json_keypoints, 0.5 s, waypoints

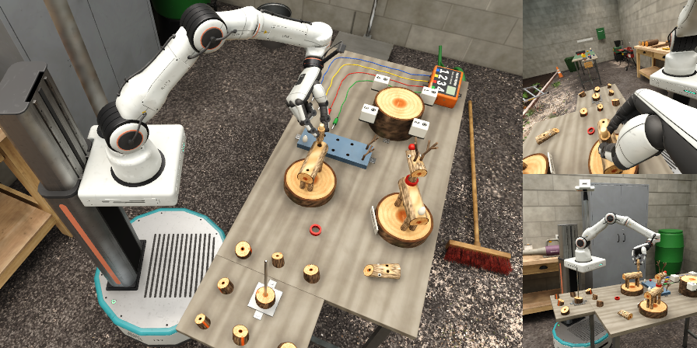R 639 87 1072, 40 -57 -72, -81 -58 0, 6, tips 22 48 177, 23 87 178, 9 64 89, -14 60 80, -31 60 72. Base. Camera 446 -801 2026, 0 60 -80, 100 -1 0
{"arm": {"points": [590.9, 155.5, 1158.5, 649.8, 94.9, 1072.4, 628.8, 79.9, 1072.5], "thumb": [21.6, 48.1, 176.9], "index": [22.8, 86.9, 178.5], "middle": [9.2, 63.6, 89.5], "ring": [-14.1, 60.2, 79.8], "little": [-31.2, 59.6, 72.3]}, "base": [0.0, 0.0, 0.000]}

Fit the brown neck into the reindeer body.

{"arm": {"points": [594.9, 158.2, 1151.3, 650.2, 93.7, 1066.0, 634.0, 82.0, 1066.6], "thumb": [24.3, 65.1, 171.8], "index": [25.1, 69.8, 173.2], "middle": [9.1, 63.2, 89.7], "ring": [-14.3, 60.6, 79.6], "little": [-30.3, 58.9, 72.0]}, "base": [0.0, 0.1, 0.000]}
